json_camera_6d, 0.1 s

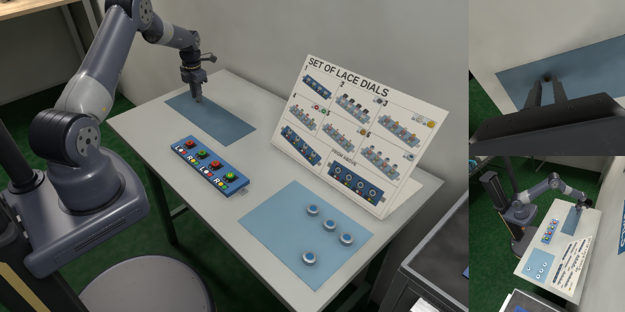R -147 -235 1328, 6 75 66, 64 47 -60, 24. Base. Camera 710, -6 -75 -65
{"arm": {"position": [-0.147, -0.235, 1.328], "rotation": [0.762, -0.463, 0.453, 0.645, 0.474, -0.600], "gripper": 0.024}, "base": [0.000, 0.000, 0.000]}

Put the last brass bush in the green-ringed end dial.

{"arm": {"position": [-0.146, -0.228, 1.334], "rotation": [0.762, -0.464, 0.453, 0.645, 0.474, -0.599], "gripper": 0.024}, "base": [0.000, 0.000, 0.000]}
